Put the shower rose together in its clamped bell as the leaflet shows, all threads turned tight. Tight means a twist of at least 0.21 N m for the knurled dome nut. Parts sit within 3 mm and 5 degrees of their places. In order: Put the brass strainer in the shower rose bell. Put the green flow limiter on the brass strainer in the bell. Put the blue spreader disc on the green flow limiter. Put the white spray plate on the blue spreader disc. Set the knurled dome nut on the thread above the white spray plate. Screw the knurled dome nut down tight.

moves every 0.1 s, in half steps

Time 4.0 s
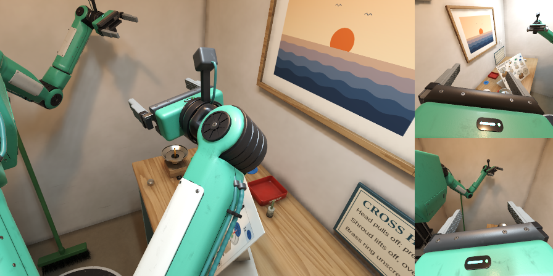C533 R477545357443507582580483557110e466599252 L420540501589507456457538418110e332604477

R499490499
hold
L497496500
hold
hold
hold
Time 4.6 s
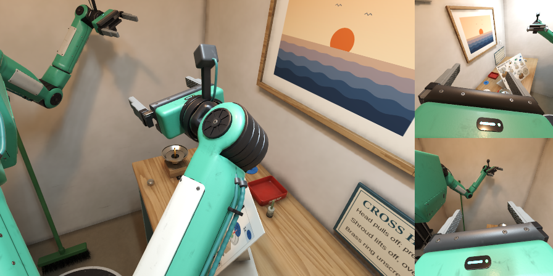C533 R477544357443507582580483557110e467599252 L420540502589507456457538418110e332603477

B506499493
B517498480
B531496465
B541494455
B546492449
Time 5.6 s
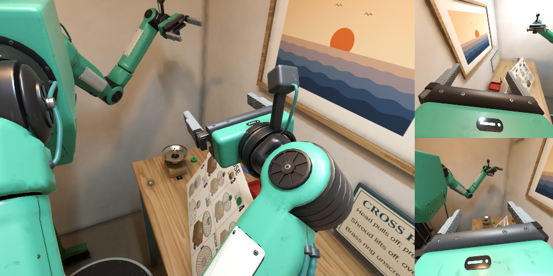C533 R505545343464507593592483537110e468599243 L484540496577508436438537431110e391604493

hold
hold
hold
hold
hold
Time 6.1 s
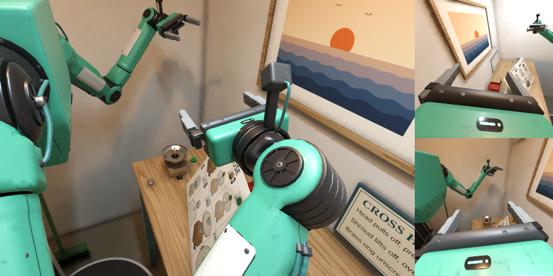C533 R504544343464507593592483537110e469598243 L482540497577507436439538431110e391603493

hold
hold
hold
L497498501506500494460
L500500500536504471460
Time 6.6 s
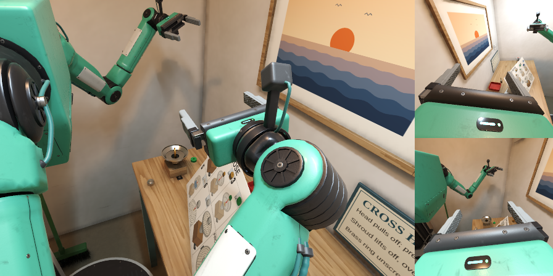C533 R503544343464507593592483537110e469599243 L482539497577507436439540431099e391603493

L499500497568506444460
L498498499584508431466
L497498498585508429500
L497498498586508427500e530506484
L497498498588508429500
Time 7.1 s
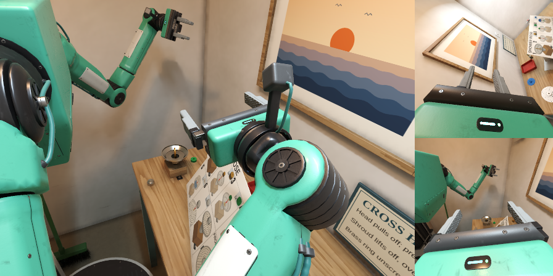C533 R503544343464507593592483537110e469598243 L482540497577507436481597487044e397605489

L498496499588508429500
L497498501588508429500e525504488
L497500501586508427500
L497498498586508427500
L497498498588508429500
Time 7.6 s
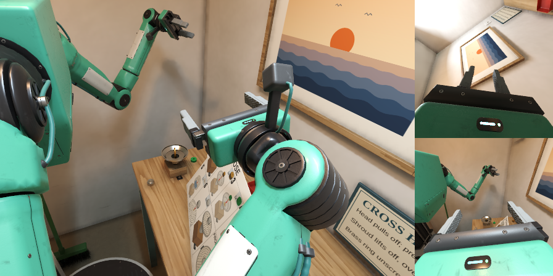C533 R504544343464507593592483537110e469598243 L482540497577507436543568559044e402607486

L497498501588508429500
L497498501585508429500e521500490
L498498499585508429500
L498498499588508429500
L497498498588506429500
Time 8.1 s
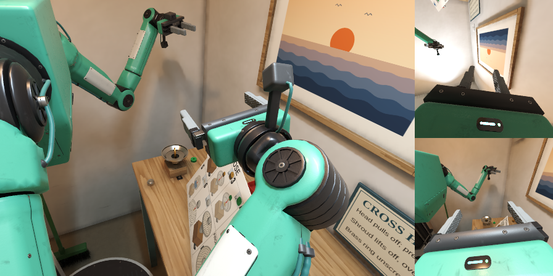C533 R504544343464507593592483537110e469598243 L482539497576507436563471572044e406607484

L496498499586508427500e518502490
L496498499586508427500
L498498499586508427500
L501504498582506434500e485500509
L510524499560502460500
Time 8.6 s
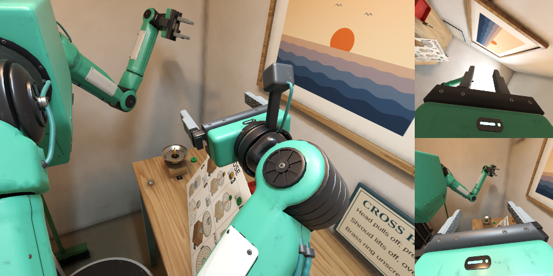C533 R504544343464507593592483537110e469599243 L483540496577507436521403515044e408607483

L522546500534496489500
L537570498526490505500
L549588499529486510500
L553594499531486511500
L552596498530486513500
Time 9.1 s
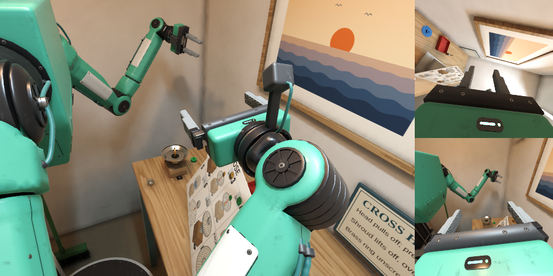C533 R504544343464507593592483537110e469599243 L494559496581526447522403486044e402611481

L550598500532488514500
L550596500533488512500
L549596501532488514500e494510487
L548596500533490515500e500508486
L549594499533490515500e503506488
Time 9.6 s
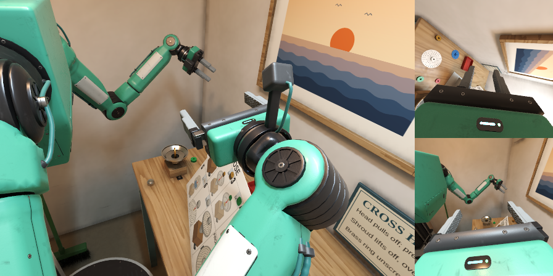C533 R503544343464507593592483537110e469598243 L508586496581549467536415461044e399614477

L549594501532490516500e507504490
L549596501532492516500e514504490
L548594500532492516500e518502490
L547592502529492517500e524500489
L547592502530494520500e530498487
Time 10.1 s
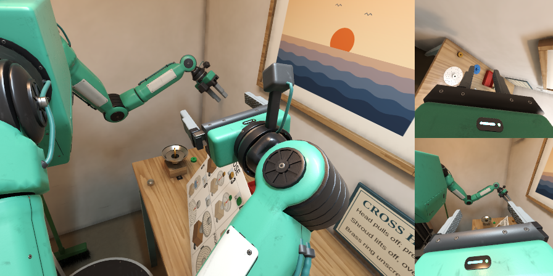C533 R504544343464507593592483537110e469599243 L521612496573568490551436442044e402615475

L545592501530494520500e536496485
L545592501530494520500e540494483
L545592501530494520500e545492482
L545592501529494521500e554490480
L542594501528496523500e560486477
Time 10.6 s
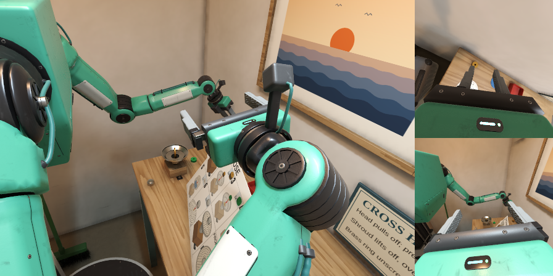C533 R504544343464507593592483537110e469599243 L534638496558580514563466430044e413614470

L539590502528496523500e565482474
L537590503526496522500e568478470
L533586500523496523500
L521570502518496519500
L509550501513498513500
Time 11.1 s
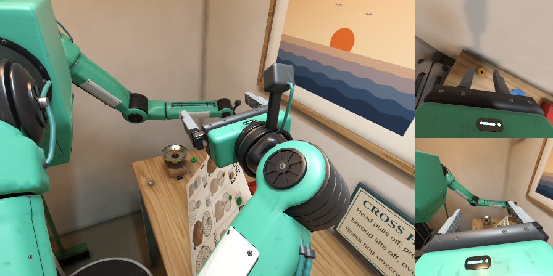C533 R504544343464507593592483537110e469598243 L544661497540585534569496428044e430608463

L499526502
L496504502502498501500
L496498499
L498498499500500500500
L498502499
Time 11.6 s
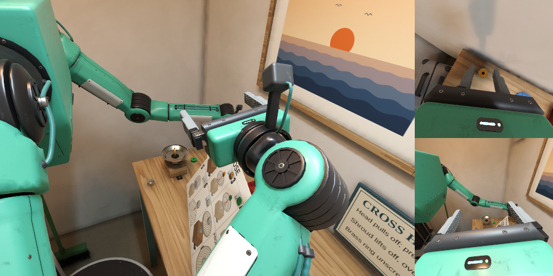C533 R503544343464507593592483537110e469598243 L544665497538585537570500428044e432607462

L499524497
L497546493
L496550495
L496538499498500499494
L497522501
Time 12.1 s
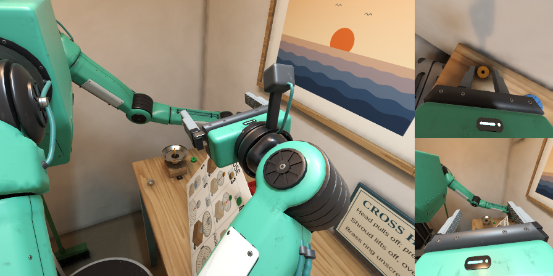C533 R504544343464507593592483537110e469598243 L545674496538585537569500428042e434607459

L497510501
hold
hold
L497496501500500500483
hold
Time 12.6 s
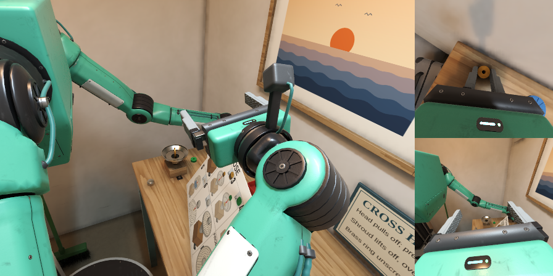C533 R504544343464507593592483537110e469598243 L544676496538585536569500428029e435607459

hold
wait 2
L497498501501500498490
hold
L497498501500500500500
hold
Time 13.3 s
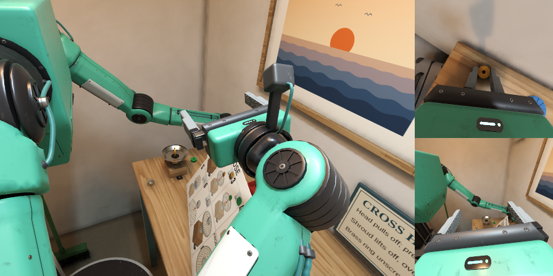C533 R504544343464507593592483537110e469598243 L545676496538585537569500428027e435607459

L496494499
L487476494
L476456486
L453444474500506500500
L433442463500510500500
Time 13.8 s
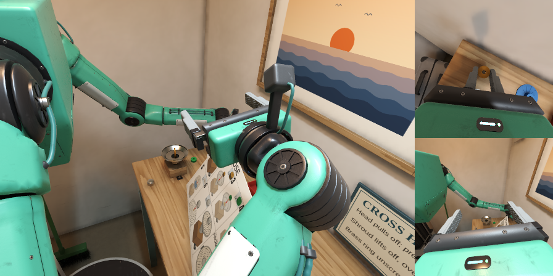C533 R504544343464507593592483537110e469598243 L538667492539585535567500426027e426611461

L422448455500512500500e415542509
L419454452500514500500e417536505
L419458449500514500500e420530509
L417462448499514502500e421524510
L414464448499514502500e422520509
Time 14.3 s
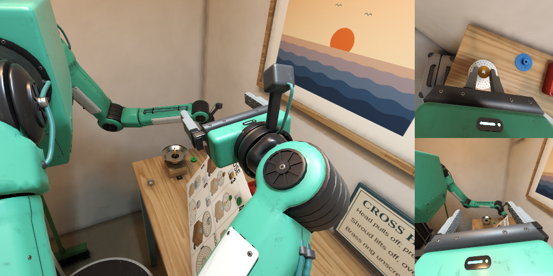C533 R504544343464507593592483537110e469599243 L516655478543585530558500418027e403621464

L413466447500514500500
L413468447500514500500
L414468448500514500500
L413468447499514502500e430504504
L414470446499514502500e431502500
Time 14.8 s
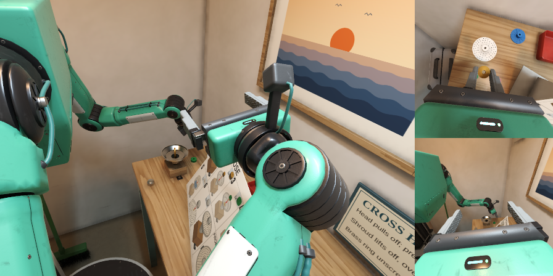C533 R504544343464507593592483537110e469599243 L494646464547585524547499412027e382623467

L414472446502514501500e433498504
L414474446502514501500e432496505
L419478449500512500500e437496501
L426484456499508502500e443494499
L446496469
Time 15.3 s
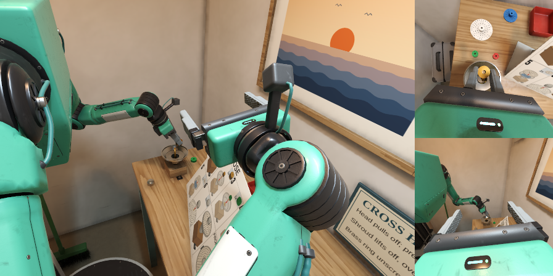C533 R503544343464507593592483537110e469598243 L473640450549585520538500407027e364622467

L469506482
hold
L496502499
L497500501
hold
hold
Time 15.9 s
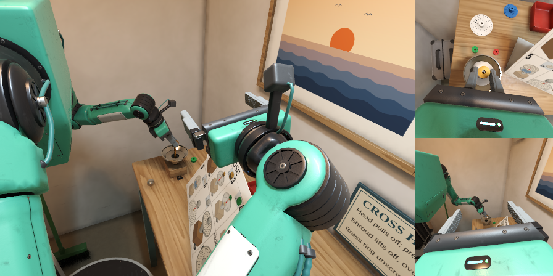C533 R504544343464507593592483537110e469598243 L470641449548585520538500407027e360622467

hold
hold
L494500501
hold
L497498501
hold
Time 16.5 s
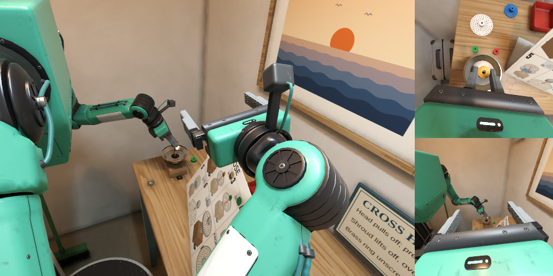C533 R504544343464507593592483537110e469598243 L470641449548585520538500407027e360622467

hold
L496502499
L497506498
L495508497
L497508498
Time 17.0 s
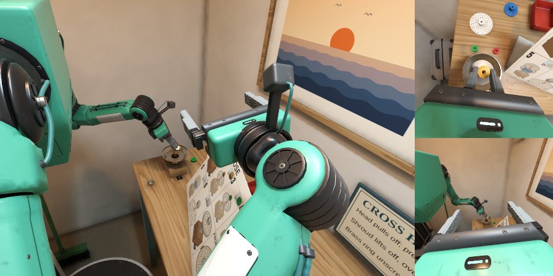C533 R504544343464507593592483537110e469598243 L470643448548585520538500407027e359622466

L497510501
L497510501
L497510501
L497510501
L497510501
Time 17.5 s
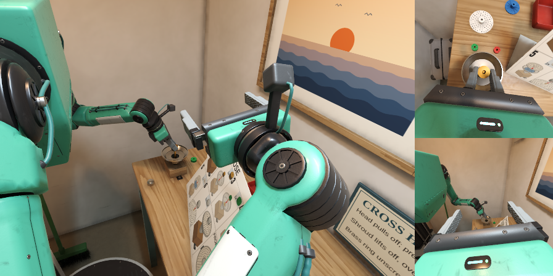C533 R504544343464507593592483537110e469598243 L470645448548585520538500407027e358622466

L497510501
L497510501
L497510501
L497510501e496504492
L497510501
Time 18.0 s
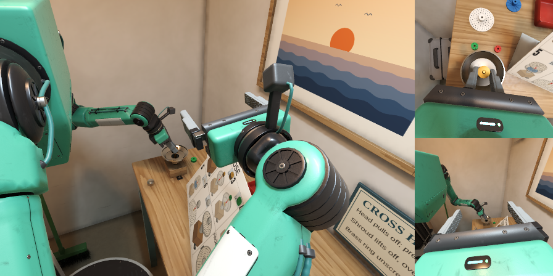C533 R504544343464507593592483537110e469598243 L470649448548585520538500407027e357622465

L497510501
L497510501
L499510502
L499510502
L497510501
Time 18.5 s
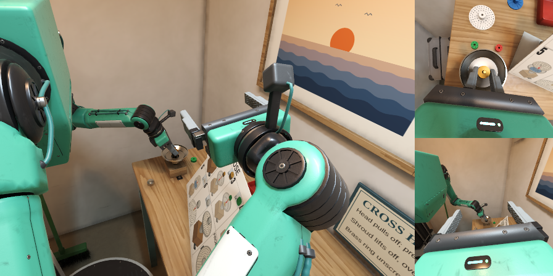C533 R504544343464507593592483537110e469598243 L470652448548585520538500407027e356622465

L497510501
L497510501
L498510499
L497510501
L497508501
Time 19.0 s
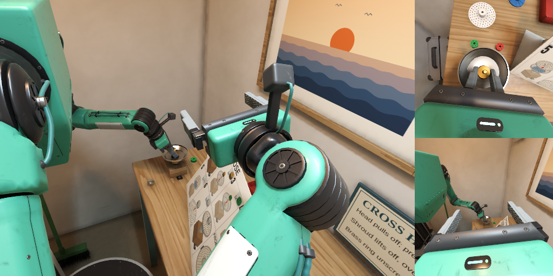C533 R504544343464507593592483537110e469598243 L470655449548585520538500407027e356622464

hold
hold
L498498499499500497510
hold
L497498501500500500500
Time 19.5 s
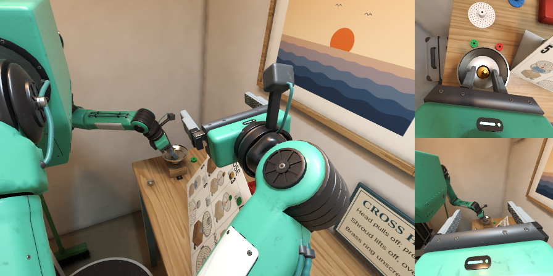C533 R504544343464507593592483537110e469598243 L470655448549585520538500407037e355622464

hold
hold
L497472501499502502507
L499446504498504506500e527500513
L511436517496506514500e555500522
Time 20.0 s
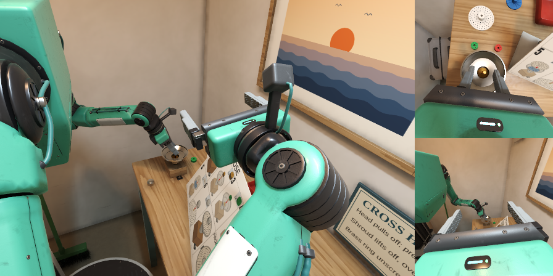C533 R503544343464507593592483537110e469598243 L470648449546587518536500407044e358622466

L526444526493508522500e578496530
L542472542492510526500e590490535
L554508557491510528500e592488532
L557538559490512529500e590476542
L554556557490514529500e586464552
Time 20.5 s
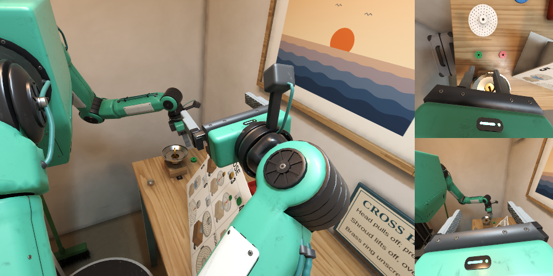C533 R504544343464507593592483537110e469598243 L482647460527596508527501404044e380619475

L542572549492512531500e578458552
L531582537491510528500e566470527
L516572523494508520500e544488503
L503552507e518502490
L497526501
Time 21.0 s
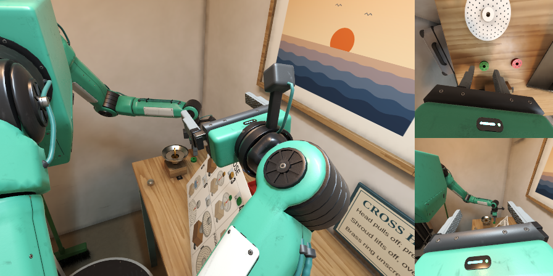C533 R504544343464507593592483537110e469598243 L490666468506600501519500402044e394613481

L496508499500500500500
hold
hold
hold
hold
hold
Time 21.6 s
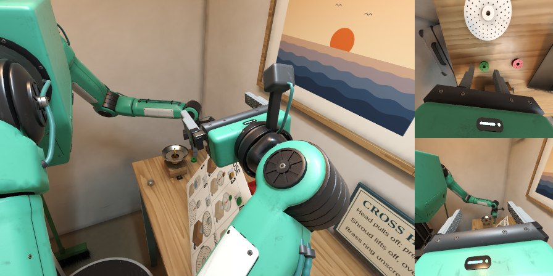C533 R504544343464507593592483537110e469598243 L489667468506600501519500402044e394613481

L499498502
L499498502
hold
hold
L495524497
L493548496
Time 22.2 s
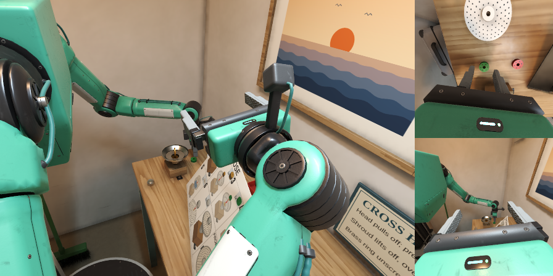C533 R504544343464507593592483537110e469598243 L489669468506600501519500402044e394614480

L493550496
L496536499500500500494
L498522499
L498512499
hold
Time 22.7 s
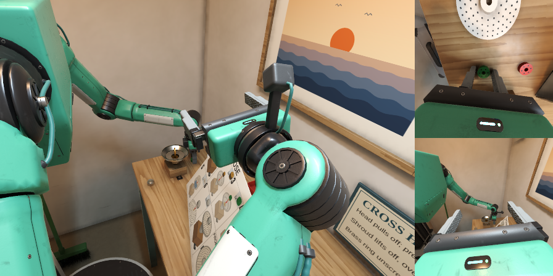C533 R504544343464507593592483537110e469598243 L489678468506600501519500402038e394615478

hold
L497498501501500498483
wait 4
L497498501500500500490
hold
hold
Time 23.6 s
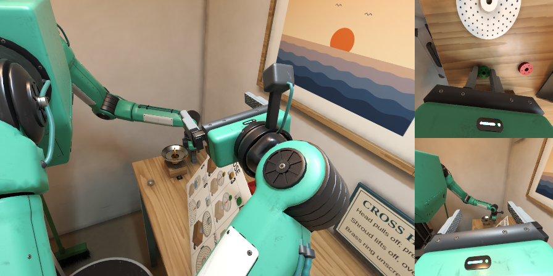C533 R504544343464507593592483537110e469598243 L489678468506600501519500402027e393615478

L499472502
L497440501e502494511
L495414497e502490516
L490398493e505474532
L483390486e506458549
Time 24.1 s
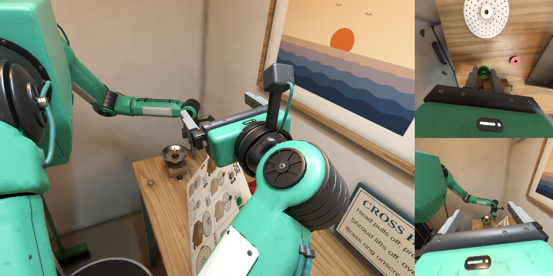C533 R504544343464507593592483537110e469598243 L488661467507600502519501402028e393612483

L472398474e504452555
L456418457e493464543
L442436443497500501500e486468536
L433462434e478484522
L434484437
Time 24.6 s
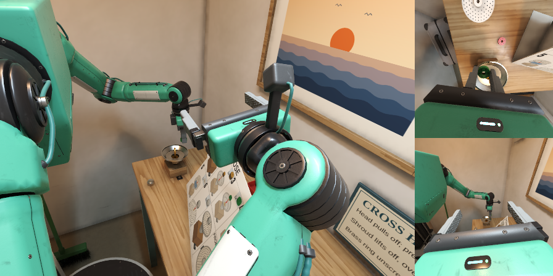C533 R504544343464507593592483537110e469599243 L476642455507600501519500402027e390603493

L451506454499500502500
L474514474
L491512489
hold
L497500501
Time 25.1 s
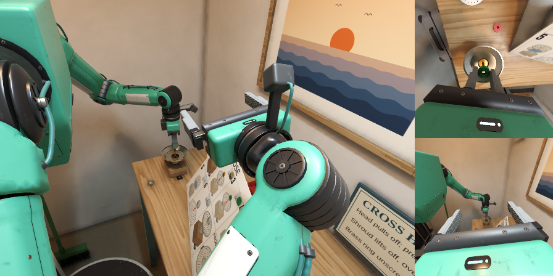C533 R504544343464507593592483537110e469599243 L470643448506600501519500402027e386605492

hold
hold
L497502501
L494508501
L494510501
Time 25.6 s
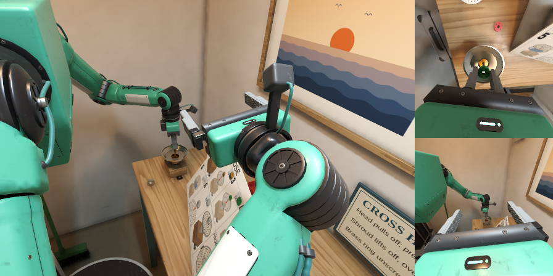C533 R504544343464507593592483537110e469599243 L469645448506600501519500402027e386605492

L497510501
L500510500
L498510499
L497510501
L497510501
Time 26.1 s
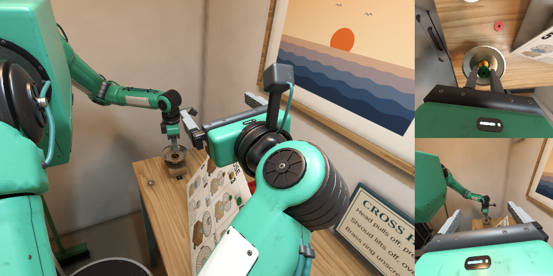C533 R504544343464507593592483537110e469599243 L469648448506600501519500402027e385605492

L497510501
L497510501
L497510501
L497510501
L498510499
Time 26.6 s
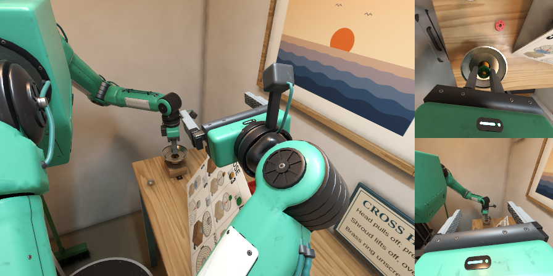C533 R504544343464507593592483537110e469599243 L469651448506600501519500402027e384606492

L498510499
L497510501
L497510501
L497510501
L497510501
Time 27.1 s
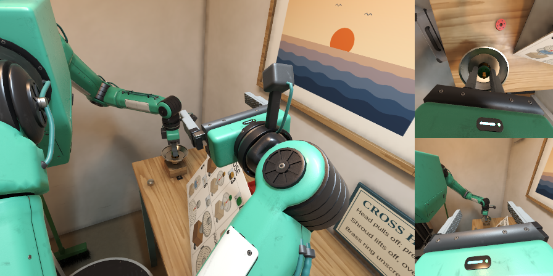C533 R504544343464507593592483537110e469599243 L469654448506600501519500402027e384607491

L497510501
L497510501
L498510499
L498506499
L497502501
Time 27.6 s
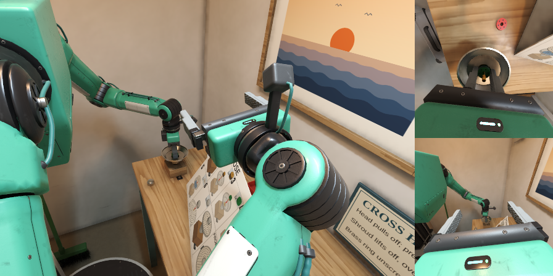C533 R504544343464507593592483537110e469599243 L469657448506600501519500402027e384607491

hold
hold
L497498501500500500510
L497498501500500500509
hold
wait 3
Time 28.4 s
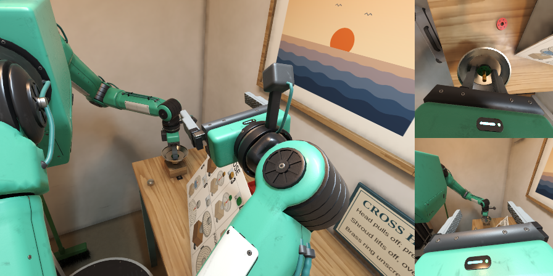C533 R504544343464507593592483537110e469599243 L469657448506600501519500402036e383607491

L508476503
L523456505e527496499
L554456512502500494500e545498494
L582470518502500489500e559498491
L601486526502500487500e565496488
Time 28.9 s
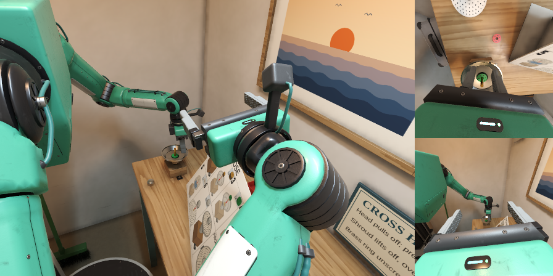C533 R503544343464507593592483537110e469599243 L480649451510600502519500402036e392606490

L608498528503500485500e566496484
L609506527504500483500e565496481
L611508525504500483500e565496478
L611508525504500483500e566494476
L610508522505500482500e566492472
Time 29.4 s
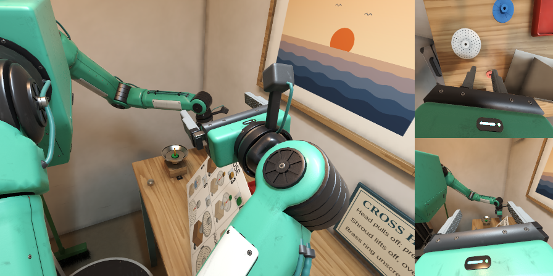C533 R504544343464507593592483537110e469599243 L511650458523597504519500402036e410605485

L612510516505500482500e568492466
L611514506502500482500
L611518499502502482500
L609522495504502483500
L604530492504500483500
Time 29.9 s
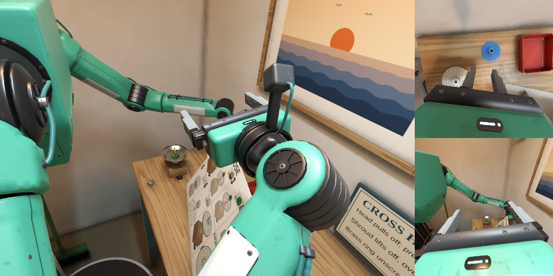C533 R504544343464507593592483537110e469598243 L538654459536593506518499402036e429602474

L593538489504500483500
L562544493503500488500
L530542498
L506526502
hold
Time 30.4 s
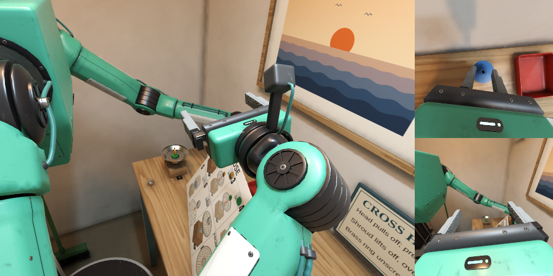C533 R504544343464507593592483537110e469598243 L556665458544590508518500402036e440599463

hold
hold
L498524496
L496550495
L495552497
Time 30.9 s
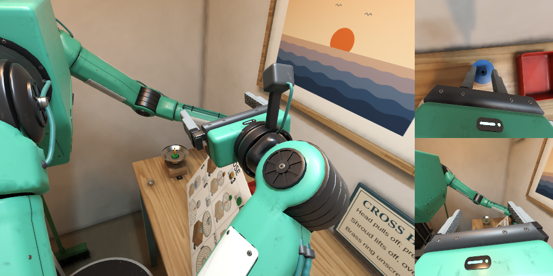C533 R504544343464507593592483537110e469598243 L556671457544589508518500402036e441600461

L496536499498500499494
L496522499
L496510502
hold
hold
